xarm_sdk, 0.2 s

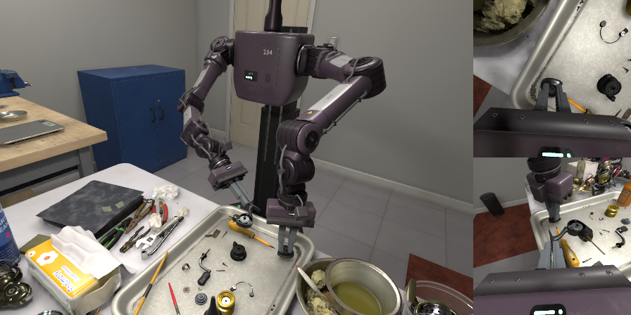R 547 227 80, 21 85 -47, 97 -24 0, 3. L 596 381 35, 10 6 -99, 51 -86 0, 12. Camera 1109 556 526, -75 -50 -43, -57 82 5
right.set_servo_cartesian([546.9, 227.0, 80.2, 180.0, -61.7, 76.0])
right.set_gripper_position(21)
left.set_servo_cartesian([596.1, 380.6, 35.4, -179.8, -7.1, 30.4])
left.set_gripper_position(94)

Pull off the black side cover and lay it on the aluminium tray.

right.set_servo_cartesian([546.4, 227.3, 80.7, 179.8, -61.8, 76.2])
right.set_gripper_position(0)
left.set_servo_cartesian([596.2, 380.5, 24.5, -180.0, -7.2, 30.4])
left.set_gripper_position(0)
